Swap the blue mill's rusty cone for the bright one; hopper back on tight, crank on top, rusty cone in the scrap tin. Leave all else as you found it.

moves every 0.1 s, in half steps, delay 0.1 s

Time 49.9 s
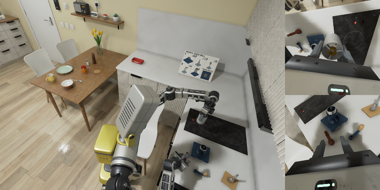C542 R589736358568558545555500417049e534733269 L624705421500600500571500570057e561671448

R596492454503518494503e509480493
R599494456503518494500
R598496454501518494503
R596496454501516494500
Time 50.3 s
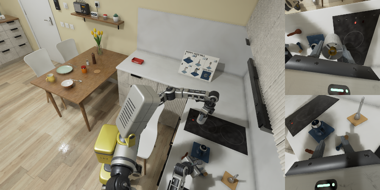C542 R609735348575555537545500410052e535729268 L624705421500600500571500570057e561671449

R597494456503516494500
R598494454503518494500
R595494456501518494500
R591494456501516494500
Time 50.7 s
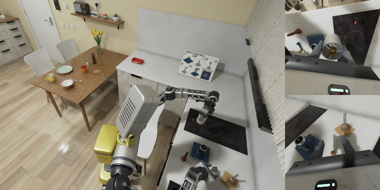C542 R631734338581551528533500405055e539726271 L624705421500600500571500570057e561671449

R575496464501514494500
R552498476502510496500
R529498488502506496500
R512498495
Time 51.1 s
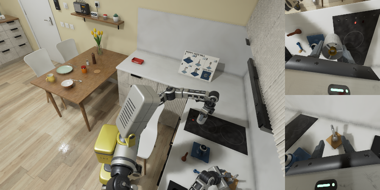C542 R647733330586548520523500403055e544723276 L624705421500600500571500570057e561671449

R502500500
hold
hold
hold
R510508503
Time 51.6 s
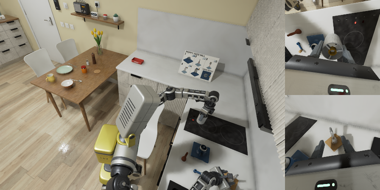C542 R649733329586547519522500402055e544723277 L624705422500600500571500570057e561671449

R523518506
R539530511
R549536514
R551536516
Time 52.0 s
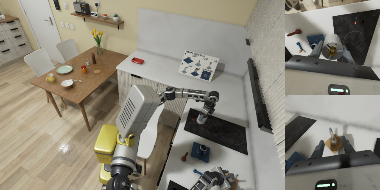C542 R654737330586547519522500402055e546722281 L624705421500600500571500570057e561671449

R547532514
R543526510
R535520507
R524512504
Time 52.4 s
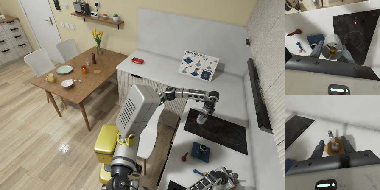C542 R664744333586547519522500402055e551718293 L624705421500600500571500570057e561671449

R516506503
R508502501
hold
hold
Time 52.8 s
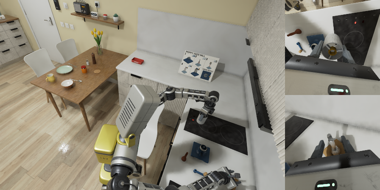C542 R668746334586547519522500402055e553715300 L624705422500600500571500570057e561671449

R500500500500500500460
R500500500500500500460
R500500500500500500463
hold
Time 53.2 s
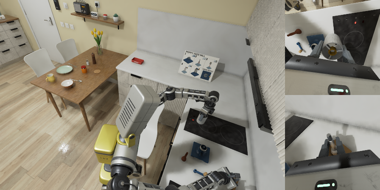C542 R668746334586547519522500402015e553715300 L624705421500600500571500570057e561671449

hold
hold
R500490500
R500476500
R498456502
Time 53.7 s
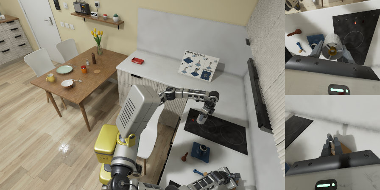C542 R668745334586547519522500402013e553715299 L624705421500600500571500570057e561671449

R494444502500498500500
R479442512500496500500
R462448527500492500500
R443458541500486500500
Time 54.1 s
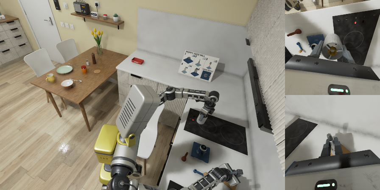C542 R665734336586547521524500403013e553713295 L624705421500600500571500570057e561671449

R428464550500482500500
R420466555500480500500
R420466555502480500500e489508465
R424468554502480500500
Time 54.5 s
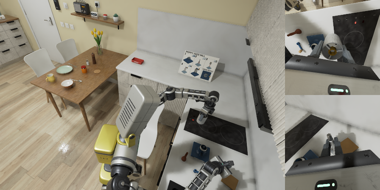C542 R649725347582547532536500407013e550717286 L624705421500600500571500570057e561671449

R428470550500482500500
R445476539500486500500
R464486525500490500500
R483494513
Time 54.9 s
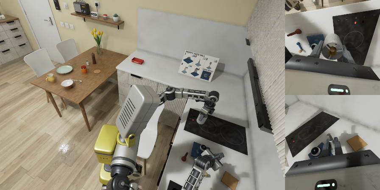C542 R636720356578547541547500412013e549717282 L624705422500600500571500570057e561671448

hold
hold
hold
R497500512
R495500531
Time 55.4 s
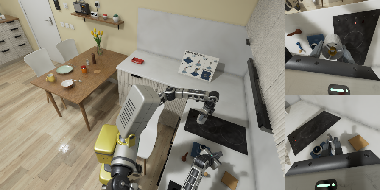C542 R635719357577547542548500412013e549718282 L624705421500600500571500570057e561671448

R493504555
R490506575
R489506585
R489506583
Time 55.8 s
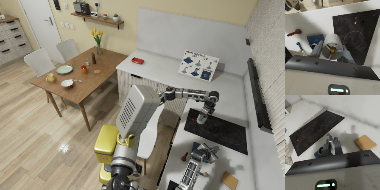C542 R633721369577547542548500412013e551718290 L624705421500600500571500570057e561671448

R489508565
R492512543
R496516520
R499518506
